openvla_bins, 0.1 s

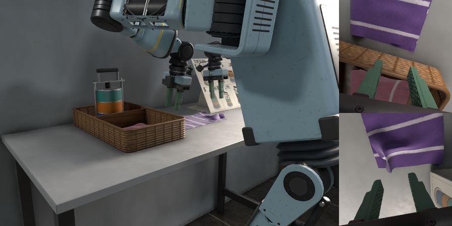R 219 -80 1256, 10 98 15, -66 -5 75, 40. L 12 -29 1046, -14 95 27, 64 30 -71, 40. Base. Camera 304, 0 -98 -22

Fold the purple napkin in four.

129 123 129 132 127 131 93 123 122 131 126 129 120 92 128 128 128
